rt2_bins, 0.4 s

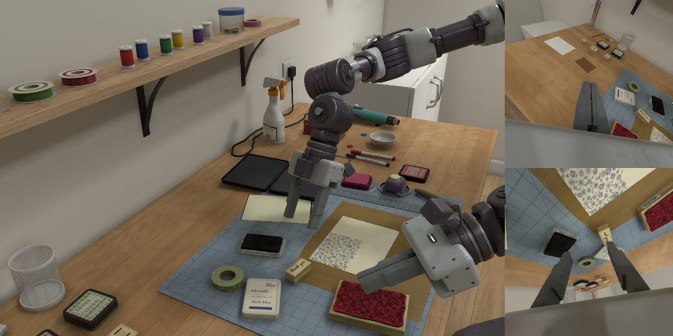R 686 -108 841, 37 25 -89, -40 91 9, 60. L 732 225 955, 88 -20 -44, -22 -98 0, 0. Camera 973 649 1370, -22 -87 -45, -97 26 -3

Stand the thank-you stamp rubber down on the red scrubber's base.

0 132 165 119 109 133 156 104 128 128 128 128 128 128 255
